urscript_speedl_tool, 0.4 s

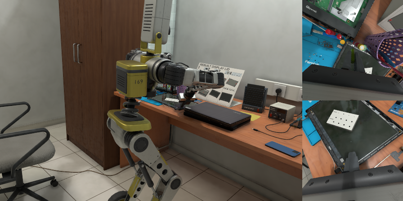R 241 548 1727, -20 77 61, 95 1 30, 0. L 165 451 2037, 14 99 5, 84 -9 -53, 10. Base. Camera 1320, 1 29 96, 100 -4 0

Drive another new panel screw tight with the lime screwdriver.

speedl(in_tool([0.000, 0.000, 0.000, 0.00, 0.00, 0.00]), a=5) # right
rq_move(255) # right
speedl(in_tool([0.001, 0.001, -0.016, 0.00, 0.00, -2.24]), a=5) # left
rq_move(255) # left
set_base([0.000, 0.000, 0.000])
